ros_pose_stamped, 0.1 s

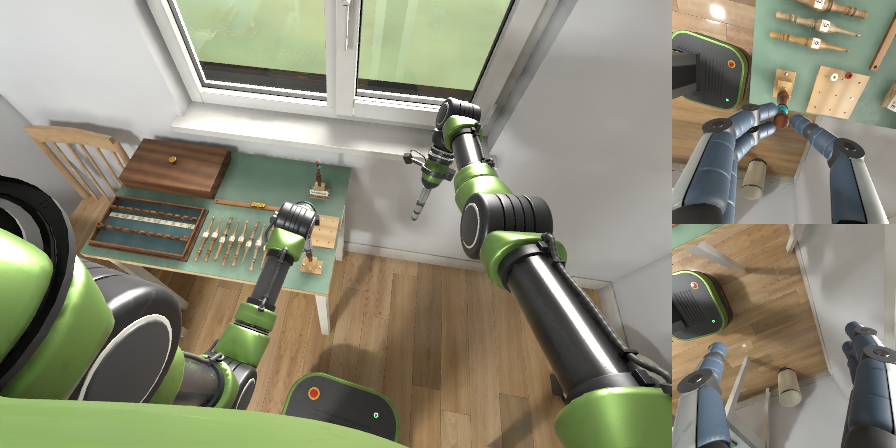R 680 -56 287, 9 1 -100, 99 -14 9, 126, tips 0 -75 146, 12 74 147, -12 74 147. L 491 229 192, 0 0 -100, 97 23 0, 15, tips 0 16 146, 12 -16 146, -12 -16 146. Camera 99 21 1034, 48 15 -86, 29 -96 0
right_pose: {position: {x: 0.6802, y: -0.0560, z: 0.2869}, orientation: {x: 0.755, y: 0.654, z: 0.039, w: 0.025}}
right_gripper: {position: 0.1261}
right_thumb: {thumb_x: 0.0000, thumb_y: -0.0748, thumb_z: 0.1456}
right_index: {index_x: 0.0115, index_y: 0.0736, index_z: 0.1467}
right_middle: {middle_x: -0.0115, middle_y: 0.0736, middle_z: 0.1467}
left_pose: {position: {x: 0.4911, y: 0.2291, z: 0.1916}, orientation: {x: 0.621, y: 0.784, z: -0.002, w: 0.001}}
left_gripper: {position: 0.0148}
left_thumb: {thumb_x: 0.0000, thumb_y: 0.0159, thumb_z: 0.1457}
left_index: {index_x: 0.0115, index_y: -0.0157, index_z: 0.1464}
left_middle: {middle_x: -0.0115, middle_y: -0.0164, middle_z: 0.1462}

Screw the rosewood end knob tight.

right_pose: {position: {x: 0.6803, y: -0.0560, z: 0.2870}, orientation: {x: 0.755, y: 0.654, z: 0.039, w: 0.025}}
left_pose: {position: {x: 0.4912, y: 0.2293, z: 0.1908}, orientation: {x: 0.617, y: 0.787, z: -0.002, w: 0.001}}
left_gripper: {position: 0.0159}
left_thumb: {thumb_x: 0.0000, thumb_y: 0.0172, thumb_z: 0.1457}
left_index: {index_x: 0.0115, index_y: -0.0160, index_z: 0.1464}
left_middle: {middle_x: -0.0115, middle_y: -0.0147, middle_z: 0.1462}
